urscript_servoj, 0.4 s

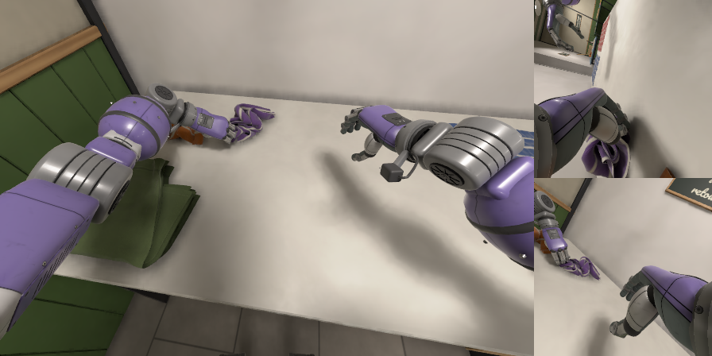R joints 48 56 -23 132 29 -60 39, 519 -191 962, 41 11 -91, 88 23 42, 51, tips 15 14 125, 21 80 125, 4 80 125, -12 80 121. L joints 89 16 -35 31 86 -71 -128, 694 137 822, 54 -18 -82, 31 95 -1, 0, tips 15 -48 121, 22 -55 125, 5 -52 123, -13 -51 121. Torso joints 406. Base. Head 0 52. Camera 170 0 1279, 62 0 -79, 0 -100 0
servoj([0.8304, 0.9735, -0.4000, 2.3086, 0.5059, -1.0433, 0.6758]) # right
rq_move(121) # right
set_thumb([0.015, 0.014, 0.125]) # right
set_index([0.021, 0.080, 0.125]) # right
set_middle([0.004, 0.080, 0.125]) # right
set_ring([-0.012, 0.080, 0.121]) # right
servoj([1.5449, 0.2789, -0.6096, 0.5327, 1.5037, -1.2310, -2.2423]) # left
rq_move(255) # left
set_thumb([0.015, -0.048, 0.121]) # left
set_index([0.022, -0.055, 0.125]) # left
set_middle([0.005, -0.052, 0.123]) # left
set_ring([-0.013, -0.051, 0.121]) # left
set_torso([0.406])
set_base([0.000, 0.000, 0.0000])
set_head([-0.0001, 0.9074])

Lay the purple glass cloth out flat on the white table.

rq_move(120) # right
set_middle([0.004, 0.079, 0.125]) # right
set_ring([-0.013, 0.081, 0.121]) # right
servoj([1.4915, 0.3482, -0.6099, 0.7405, 1.4908, -1.2525, -2.1098]) # left
set_thumb([0.020, -0.077, 0.102]) # left
set_index([0.019, -0.033, 0.113]) # left
set_middle([0.005, -0.044, 0.119]) # left
set_ring([-0.013, -0.052, 0.121]) # left
set_head([-0.0001, 0.9095])
